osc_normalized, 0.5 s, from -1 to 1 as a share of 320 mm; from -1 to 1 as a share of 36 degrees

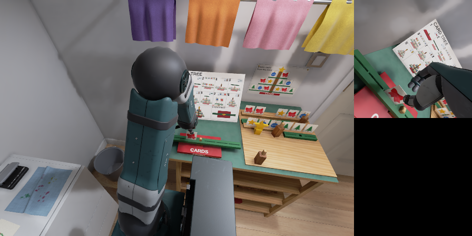R -30 -457 976, -22 -4 -98, 7 -100 3, 19, tips 15 30 124, 21 64 125, 4 64 125. Base. Head -80 47. Camera -46 95 1650, 12 -67 -73, -98 -17 0

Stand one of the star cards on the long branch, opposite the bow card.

[-0.012, -0.317, -0.006, 0.019, -0.090, -0.062, 0.60, 0.000, 0.000, 0.000, 0.000, 0.000, 0.000, 0.000, 0.000, 0.000, 0.000, 0.000, 0.000, 0.000, 0.000]
